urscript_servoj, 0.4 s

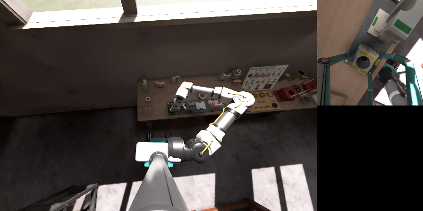R joints 103 51 -118 118 -92 71 60, 397 -170 78, -1 -1 -100, -99 -10 1, 101, tips 0 -68 200, 44 26 200, -45 26 200. Torso joints 399. Base. Camera 46 -8 1058, 36 1 -93, 1 -100 0
servoj([1.8002, 0.8840, -2.0513, 2.0558, -1.5993, 1.2463, 1.0439])
rq_move(108)
set_thumb([0.000, -0.068, 0.200])
set_index([0.044, 0.026, 0.200])
set_middle([-0.045, 0.026, 0.200])
set_torso([0.399])
set_base([0.000, 0.000, 0.0000])

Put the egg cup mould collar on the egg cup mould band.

servoj([1.8801, 0.8595, -2.0019, 2.0539, -1.4961, 1.3175, 1.0428])
rq_move(109)
set_thumb([0.000, -0.067, 0.200])
set_torso([0.400])
set_base([0.000, 0.000, 0.0003])
